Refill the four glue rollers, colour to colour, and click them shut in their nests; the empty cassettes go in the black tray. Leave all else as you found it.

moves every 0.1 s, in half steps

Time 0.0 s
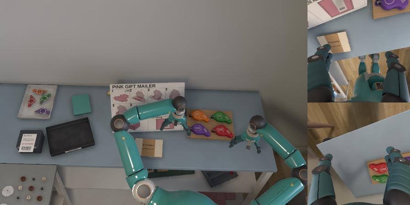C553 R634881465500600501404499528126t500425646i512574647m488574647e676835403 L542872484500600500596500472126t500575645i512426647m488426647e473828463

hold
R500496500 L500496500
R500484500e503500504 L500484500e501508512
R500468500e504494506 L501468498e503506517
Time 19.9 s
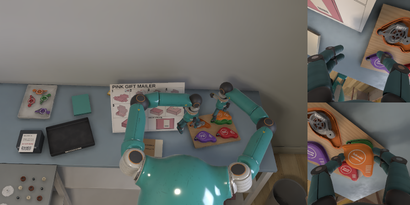C553 R613898533500600501564499577066t500459645i512539647m488544647e652837468 L564900506492599491593510535076t500552646i512458644m488459644e496832498

R568496512 L540502491502564496500t500491498i500511487m500510487
R541498507t500512498 L541500498502564496500t500491494i500503493m500503493
R518500505 L538500508503562495500t500491490i500502496m500502496
L538500514503564495500t500490487
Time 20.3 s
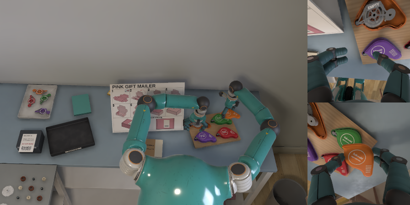C553 R624897535501600502564499577066t500459645i512539647m488544647e655837465 L573900506492600497599507487056t500541641i512468632m488468632e504833497

L537502521502564496500t500491494i500501499m500501499
L532502525500564496500t500497502i500503499m500503499
L525502530500564496500t500502502i500500499m500500499
L519504534500564496500t500499495i500500499m500500499
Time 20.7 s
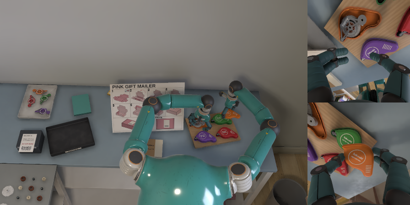C553 R624897535501600502564498577066t500459645i512539647m488544647e654837466 L580901511495600500581504442047t500534636i512470630m488470630e511834495

L514506539500564496500t500499497i500501500m500501500
L509506540498564495500t500500498i500499501m500499501
L503506539498562495500t500500499i500501500m500500501
L501508538499556497500t500499497i500499500m500499500
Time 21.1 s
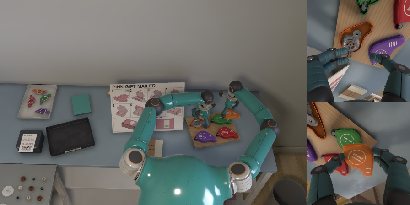C553 R624897535501600502564498577066t500459645i512539647m488544647e654837466 L582902519498600500551502414047t500534633i512470631m488470631e513836495

L499506533499548497500t500498497
L498504526499538497500
L498504517499526497500
L499504511500516500500
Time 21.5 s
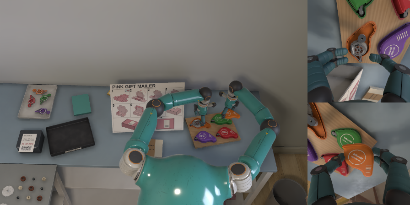C553 R624897535501600502564498577066t500459645i512539647m488544647e654837466 L582903526500600500518500402046t500532629i512469630m488469630e514837494

hold
hold
L500500500500500500500
hold
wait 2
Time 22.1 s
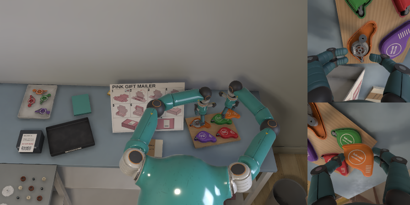C553 R624897535501600502564498577066t500459645i512539647m488544647e654837466 L582904526500600500515500401046t500532629i512469630m488469630e515837494

hold
R500498500
hold
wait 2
L498512499500498500500
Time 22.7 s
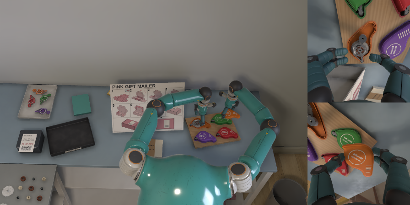C553 R624897535501600502564498577066t500459645i512539647m488544647e654837466 L582904526500600500515500401046t500532629i512469630m488469630e515837494

L495526497500494500500
L493536496500492500500
L492538498500492500500
L495534497
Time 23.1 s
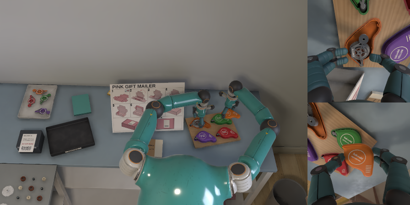C553 R624897535501600502564498577066t500459645i512539647m488544647e654837466 L580911526500600500520500402046t500532629i512469630m488469630e514841494

L498524499
L500512500
L500504500
hold
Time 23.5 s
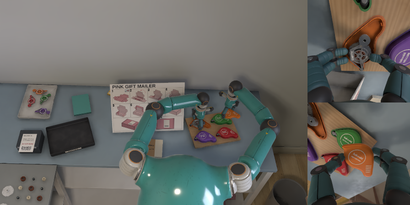C553 R624897535501600502564498577066t500459645i512539647m488544647e654836466 L580914525500600500520500402046t500532629i512469630m488469630e514843494

hold
hold
hold
L500498500
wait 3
Lt500493500i500505500m500505500
hold
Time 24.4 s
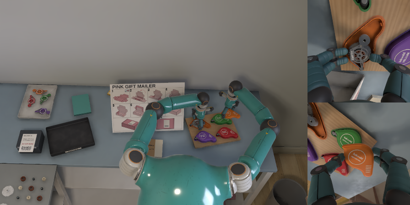C553 R624897535501600502564498577066t500459645i512539647m488544647e654837466 L580914525500600500520500402044t500531629i512470630m488470630e514843494

Li500505500m500505500
Lt500501500i500505500m500499500
Lt500500499i500501499m500502499
Lt500498498i500502499m500503499
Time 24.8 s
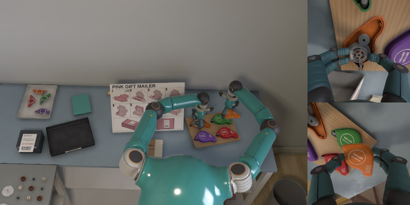C553 R624897535501600502564498577066t500459645i512539647m488544647e654837466 L580914525500600500520500402038t500528630i512473631m488472631e514842494

L500494500i500501499
L500482500t500497499
L500462500i500502500m500502500
L501438498t500498500
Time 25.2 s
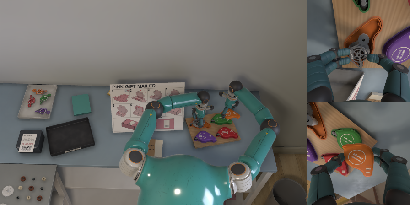C553 R624897535501600502564498577066t500459645i512539647m488544647e654837466 L580909526500600500520500402036t500527629i512474630m488474630e513840494

L502418496
L503404495500498500500t500497499i500502499m500503499
L503416481500496500500
L505446460500492500500i500503499
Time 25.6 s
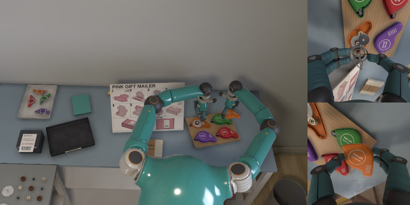C553 R624897535501600502564498577066t500459645i512539647m488544647e654836466 L581890524500600500522500402035t500527629i512474630m488474630e512830495

R500500500 L490476448500488500500
L465492449500486500500e448482510
L431500459497482501500
L401500470497478501500
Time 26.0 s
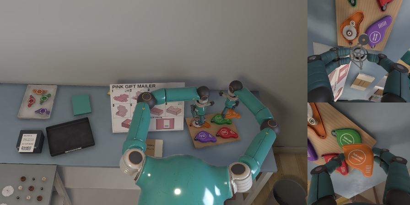C553 R624897535501600502564498577066t500459645i512539647m488544647e654836466 L576887514500600501530501405035t500527629i512474630m488474630e500826497

L383502479497476501500
L377502483498478499500
L376502484500478500500
L378500485499478502500
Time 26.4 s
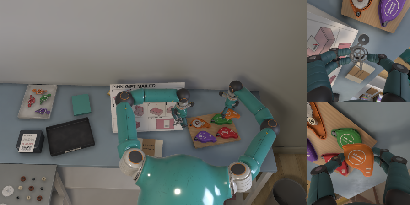C553 R624897535501600502564498577066t500459645i512539647m488544647e654836466 L547887509501600501548500413035t500527629i512474630m488474630e473825496

L378500485497478501500
L379500486497478501500e389486453
L378500485499480502500
L378500485499480502500
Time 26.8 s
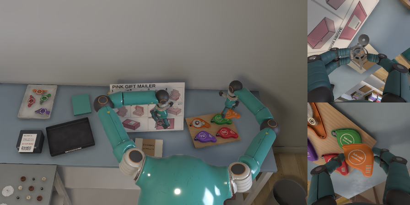C553 R624897535501600502564498577066t500459645i512539647m488544647e654836465 L523887506500600500561500421035t500527629i512474630m488474630e448822486

L379502486500478500500
L379502486500478500500
L379500486497478501500
L379500486497478501500
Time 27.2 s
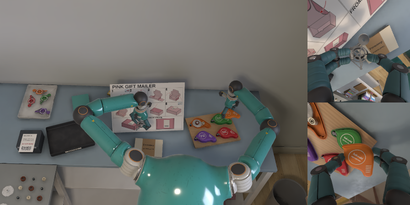C553 R624897535501600502564498577066t500459645i512539647m488544647e654836465 L492887503500600500574500433035t500527629i512474630m488474630e427820467

L378500485500478500500
L378500485500478500500
L379500486500478500500
L379500486500478500500
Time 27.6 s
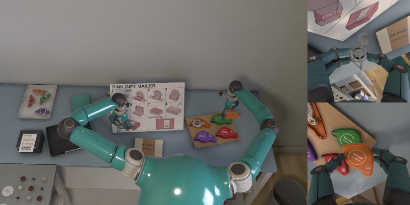C553 R624897535501600502564498577066t500459645i512539647m488544647e654836465 L468887500501600500584499445035t500527629i512474630m488474630e416815445

L379500486499478502500
L379502486499478502500e488482427
L378502488500480500500
L378500488502480501500
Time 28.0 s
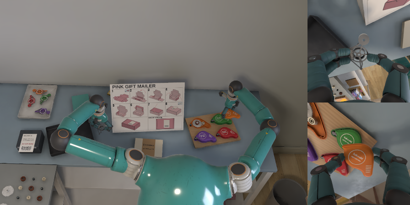C553 R624897535501600501564498577066t500459645i512539647m488544647e654836466 L438887496501600500592499461035t500527629i512474630m488474630e413810429

L378500485501478503500
L378500485500478500500
L378500488500478500500
L378502488499478502500e498504490
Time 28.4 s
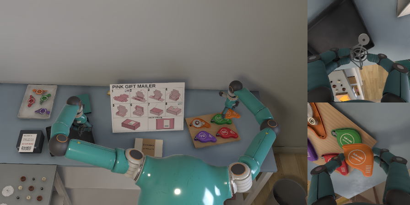C553 R624897535501600502564498577066t500459645i512539647m488544647e654836466 L411887493500600500597499477035t500527629i512474630m488474630e413808422

L387506488499480502500
L403514489502482501500
L430534492502488501500
L464560495499494502500
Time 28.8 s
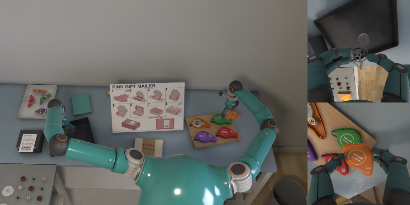C553 R624897535501600502564498577066t500459645i512539647m488544647e654836466 L391890490500600500599500490035t500527629i512474630m488474630e412809423

L487564500
L496548500
L500528500502498501500
hold
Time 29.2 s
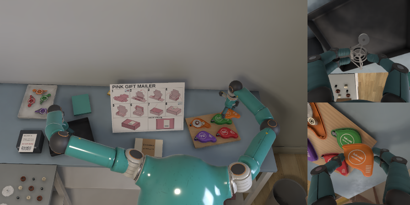C553 R624897535501600502564498577066t500459645i512539647m488544647e654836466 L388902490500600500600500491035t500527629i512474630m488474630e412811427

L502502501
hold
hold
hold
L501512498
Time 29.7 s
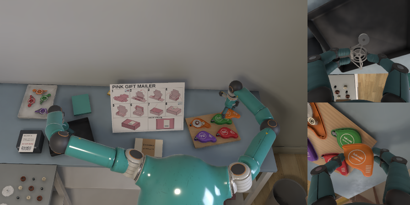C553 R624897535501600502564498577066t500459645i512539647m488544647e654836466 L388902490500600500600500492035t500527629i512474630m488474630e412811427

L502528496
L504546493
L504554493
L503546495
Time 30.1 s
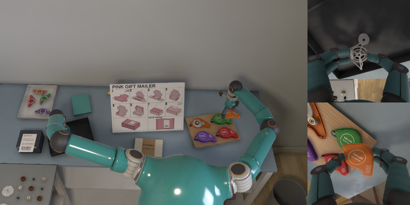C553 R624897535501600502564498577066t500459645i512539647m488544647e654836466 L389911489500600500600500492035t500527629i512474630m488474630e412813430

L502530496
L501514498
L500504500
hold
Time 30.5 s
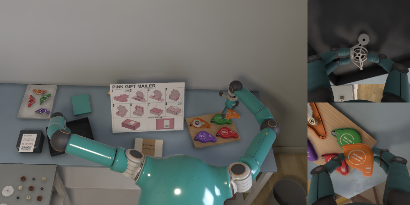C553 R624897535501600502564498577066t500459645i512539647m488544647e654836466 L389915489500600500600500492035t500527629i512475630m488474630e412814432

R500500500
Li500501500m500501500
Lt500499500
Lt500501500i500499500m500499500
Lt500502500i500498500m500498500
Lt500504500i500496500m500496500
Lt500504501i500496500m500496500
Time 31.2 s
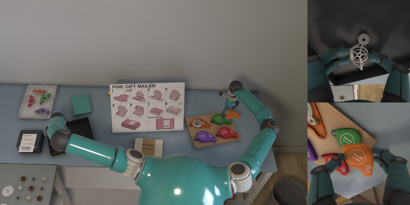C553 R624897535501600502564498577066t500459645i512539647m488544647e654836466 L389915489500600500600500491040t500529629i512472630m488472630e412814432

Lt500503500
Lt500502500
Li500499501m500499501
hold
L500498500
L500488500
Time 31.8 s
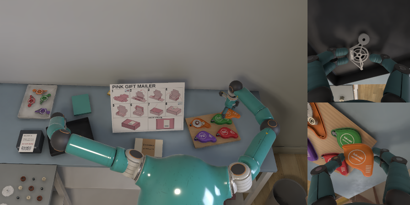C553 R624897535501600502564498577066t500459645i512539647m488544647e654836465 L389915488500600500600500491045t500532629i512470631m488469631e412814432

L500474500
L503454499
L506438496
L523444485e499486457
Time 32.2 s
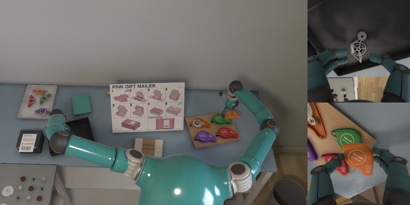C553 R624897535501600502564498577066t500459645i512539647m488544647e654836465 L389906488500600500600500492045t500532629i512469631m488469631e412811427

L537462476e501486453
L536488478
L528510480
L516522490
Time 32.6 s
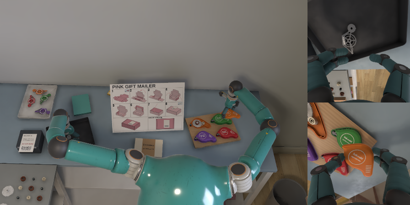C553 R624897534501600502564498577066t500459645i512539647m488544647e654836466 L396901484499600500600501492045t500532629i512470631m488469631e412808420

L504524497
L500516500
hold
hold
hold
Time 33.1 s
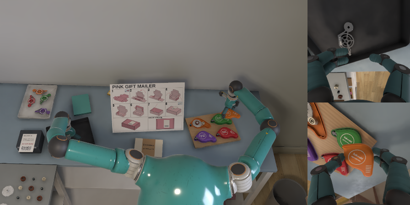C553 R624897535501600502564498577066t500459645i512539647m488544647e654836466 L397905483500600500600500492045t500532629i512470631m488469631e412809421

B499502499
B499505496
B498508493
B498511491
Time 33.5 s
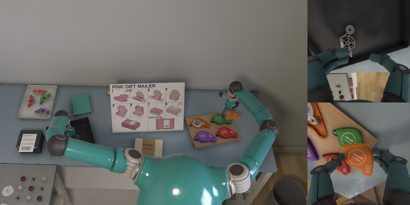C553 R623897533501600502565498576066t500459645i512539647m488544647e653836464 L396905485500600500600500490045t500532629i512470631m488469631e411809422

B497514489
B496517486
B496521483
B495524481
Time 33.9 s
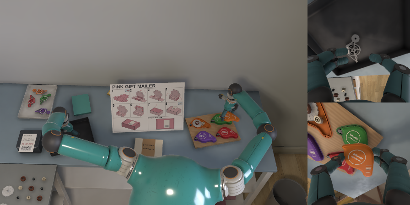C553 R622897529501600502568498573066t500459645i512539647m488544647e649836459 L392905491500600500599500486045t500532629i512470631m488469631e405809427

B495526479
B495528478
B494530476
B493532474
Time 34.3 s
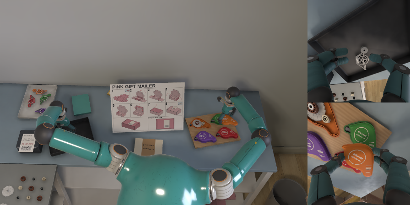C553 R618897523501600501573498568066t500459645i512539647m488544647e640836451 L387905501500600500598500479045t500532629i512470631m488469631e395809436

B493534472
B493535471
B493536471
B493538470
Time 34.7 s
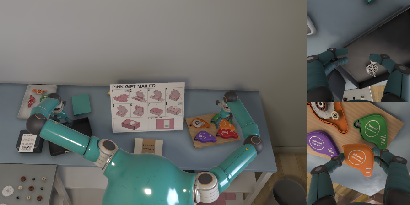C553 R613897515501600501579498561066t500459645i512539647m488544647e630836442 L381905514500600500595500470045t500532629i512470631m488469631e384809448

B493539469
B493539469
B493539469
B493538469
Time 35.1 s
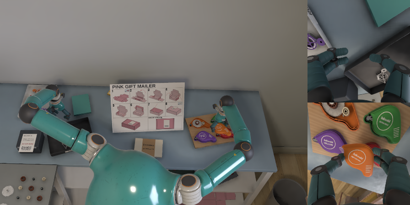C553 R608897508501600501584498554066t500459645i512539647m488544647e616836433 L376905527500600500592500462045t500532629i512470631m488469631e372809463

B492538469
B492537470
B493536470
B494535471
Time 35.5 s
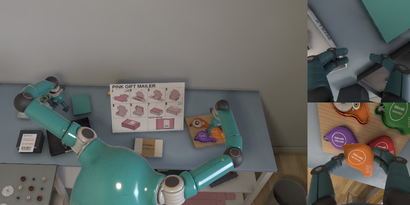C553 R601897500501600501589498545066t500459645i512539647m488544647e603836425 L373905544500600500588500452045t500532629i512470631m488469631e363809478

B494534473
B494532475
B494529476
B494527478
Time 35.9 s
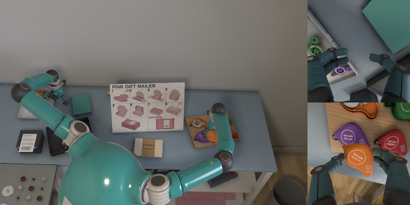C553 R596897496502600501592498539066t500459645i512539647m488544647e591836420 L371905555500600500584500446045t500532629i512470631m488469631e356809492

B495525480
B495523482
B496520484
B497516486
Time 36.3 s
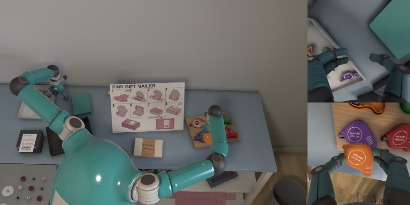C553 R591897492502600501594498534066t500459645i512539647m488544647e582836417 L370905564500600500581500442045t500532629i512470631m488469631e352809502

B497513489
B497510492
B498507494
B499504497
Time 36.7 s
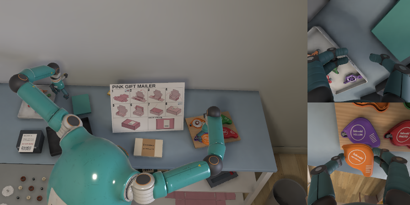C553 R589897490502600501595498531066t500459645i512539647m488544647e578836415 L370905568500600500580500439045t500532629i512470631m488469631e350809507

hold
hold
hold
hold
hold
